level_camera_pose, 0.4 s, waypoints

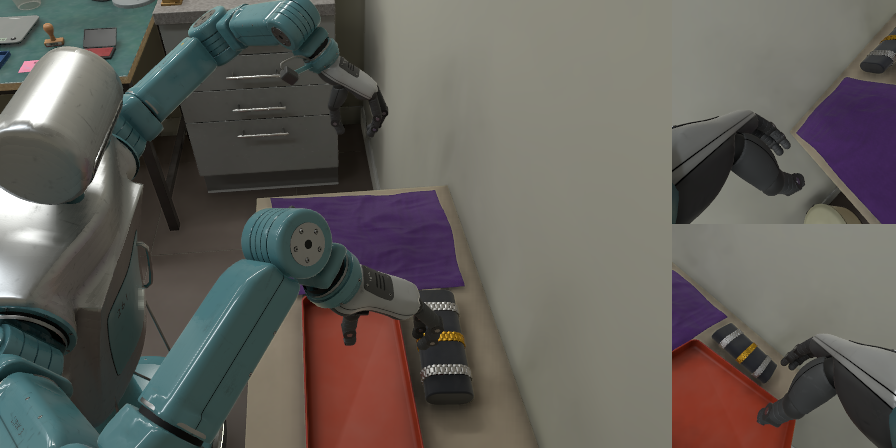R 47 562 357, 0 100 0, 100 0 2, 73, tips 15 5 126, 21 92 127, 4 96 125. L 24 562 808, -1 100 0, -100 -1 7, 41, tips 15 -19 125, 21 -75 126, 4 -75 125. Base. Camera 717, -2 71 70, 100 2 0
R512641339500600500600500502073t500500500i500500500m500500500 L506641452499600500400499507041t500500500i500500500m500500500 B500500500

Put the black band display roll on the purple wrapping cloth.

R528651349500600500600500501088t500490498i500507498m500502500 L516649465500600500401500514022t501484497i500513498m500507499
